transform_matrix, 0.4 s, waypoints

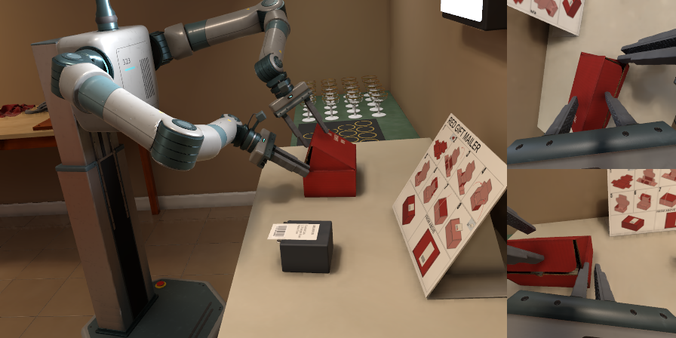R 640 -26 97, 79 20 -57, 9 -97 -22, 14. L 653 102 160, 49 4 -87, -74 -50 -45, 66. Base. Camera 949 -1344 632, -31 88 -36, 95 29 -11
right matrix: 0.602 0.087 0.794 0.640 -0.126 -0.971 0.202 -0.026 0.789 -0.222 -0.574 0.097; gripper: 0.014
left matrix: 0.451 -0.745 0.492 0.653 -0.867 -0.497 0.043 0.102 0.212 -0.446 -0.870 0.160; gripper: 0.066
base: 0.000 0.000 0.000

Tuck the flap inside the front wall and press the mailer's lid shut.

right matrix: 0.614 0.084 0.784 0.640 -0.115 -0.974 0.195 -0.026 0.780 -0.211 -0.589 0.091
left matrix: 0.453 -0.739 0.499 0.655 -0.866 -0.497 0.051 0.103 0.210 -0.455 -0.865 0.136
